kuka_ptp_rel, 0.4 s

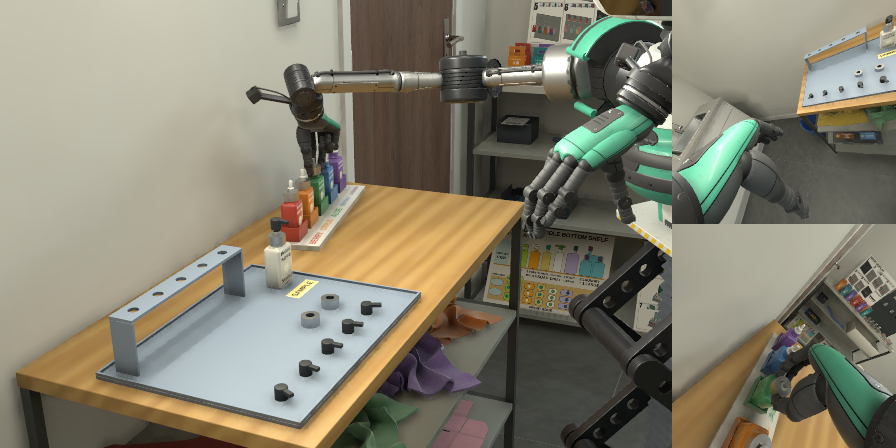R joints 86 44 -71 56 44 -114 117, 573 -481 109, 0 -1 -100, -43 -90 1, 23, tips 15 27 124, 23 65 125, 6 65 125, -10 43 56, -22 42 51. L joints 1 70 47 133 80 -101 28, 370 364 274, 0 0 -100, -100 0 0, 96, tips 15 12 123, 21 -106 124, 4 -106 125, -13 -107 122, -28 -104 102. Torso joints 230. Base. Camera 797 1288 636, -14 -93 -34, -99 16 -3

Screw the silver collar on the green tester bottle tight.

R: PTP_REL {A1 -1.20, A2 4.21, A3 -0.21, A4 7.71, A5 -0.27, A6 3.10, A7 -5.31}
R: GRIP(24.1)
R: SET_thumb({thumb_x -1.8, thumb_y -11.6, thumb_z 2.3})
R: SET_index({index_x 1.3, index_y 7.4, index_z 2.1})
R: SET_middle({middle_x 0.1, middle_y 7.4, middle_z 2.2})
L: PTP_REL {A1 0.02, A2 -0.03, A3 0.05, A4 0.06, A5 0.02, A6 -0.06, A7 0.03}
